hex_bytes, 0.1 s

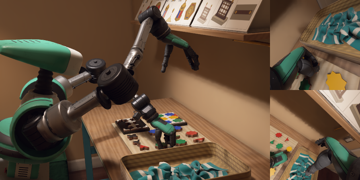R 146 249 1385, 0 100 0, 98 0 21, 96, tips 15 -12 123, 21 106 124, 4 106 125, -13 107 122, -28 104 102. L 91 600 1464, 1 100 0, -94 0 35, 4, tips 15 -33 124, 16 -59 126, 6 -44 70, -10 -40 62, -21 -39 56. Base. Camera 636, -1 23 97, 100 6 0

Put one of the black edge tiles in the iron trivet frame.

8008008008008008000008008008008008008008008008008008008008008008007BE84779A801801784FFF8008008008008008008007FE7EF8018017EF800800800800800800
